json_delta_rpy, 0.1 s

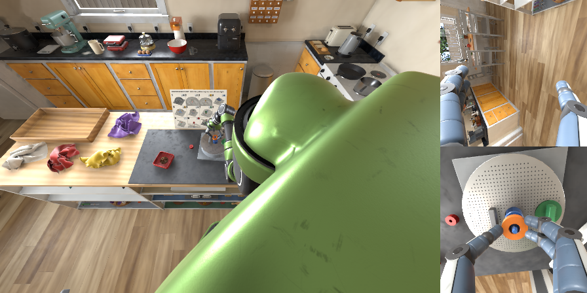R 468 -537 133, -2 1 -100, -84 -54 1, 31, tips 0 -24 145, 12 24 146, -12 24 146. L 408 408 267, 71 41 -57, -49 -28 -82, 126, tips 0 75 145, 12 -74 147, -12 -74 147. Base. Head -54 56. Camera 75 -59 922, 33 -45 -83, -81 -59 0

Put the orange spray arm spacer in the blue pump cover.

{"right": {"position": {"x": 0.4, "y": -0.1, "z": -4.7}, "grip": 0.13}}
